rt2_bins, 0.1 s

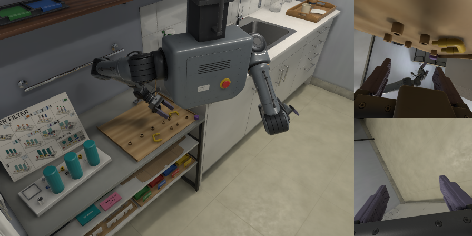R 18 -593 66, -4 -71 -70, -2 70 -71, 94. L 321 50 74, -58 -65 -49, 76 -65 -3, 80. Base. Camera -892 445 1118, 71 -26 -65, -35 -94 0

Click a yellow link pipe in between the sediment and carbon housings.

0 128 128 128 128 128 128 0 130 126 127 137 125 134 62 128 128 128
